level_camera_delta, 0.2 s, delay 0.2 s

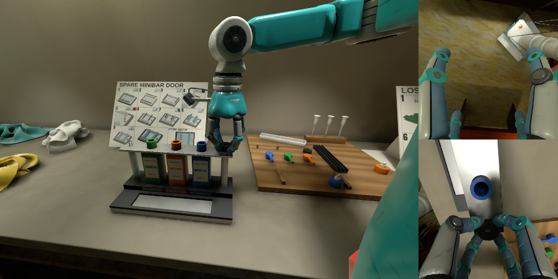R 39 167 355, 1 100 0, 86 -1 50, 22, tips 0 -18 123, 18 0 123, 0 18 122, -18 0 123. L -403 -105 -118, 0 100 0, 70 0 71, 126, tips 0 73 123, 73 0 123, 0 -73 123, -73 0 123. Base. Head -46 23. Camera 1117, 0 39 92, 100 0 0

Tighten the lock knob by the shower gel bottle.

R501500500500504499485t500507497i490500496m500490496r511500495 L500500500 B500500500 E501500
